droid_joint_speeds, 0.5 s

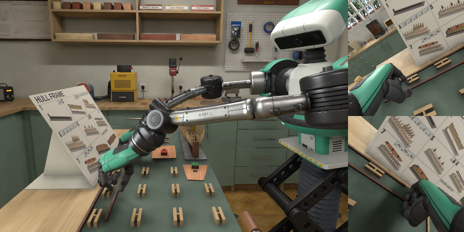R joints 93 16 -99 63 55 -58 65, 684 -44 5, 4 -1 -100, 100 -6 4, 0, tips 17 37 107, 19 55 108, 6 43 74, -10 40 66, -22 39 60. L joints 100 42 -106 73 76 -37 43, 695 211 39, 9 -16 -98, -100 2 -9, 4, tips 15 -33 124, 15 -61 126, 7 -43 75, -10 -40 66, -21 -39 59. Torso joints 245. Base. Camera 597 786 335, -9 -98 -19, -100 9 1

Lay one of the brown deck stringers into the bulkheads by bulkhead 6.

[0.05, -0.03, 0.01, -0.02, 0.03, -0.09, -0.05, 1.00, 0.001, 0.010, -0.003, 0.001, -0.006, -0.005, -0.001, 0.000, -0.009, -0.001, 0.000, -0.009, 0.003, 0.000, -0.011, 0.00, 0.00, 0.00, 0.00, 0.00, 0.00, 0.00, 0.95, 0.000, 0.000, 0.000, 0.000, 0.000, 0.000, 0.000, 0.000, 0.000, 0.000, 0.000, 0.000, 0.000, 0.000, 0.000, 0.000, 0.000, 0.000, 0.000]
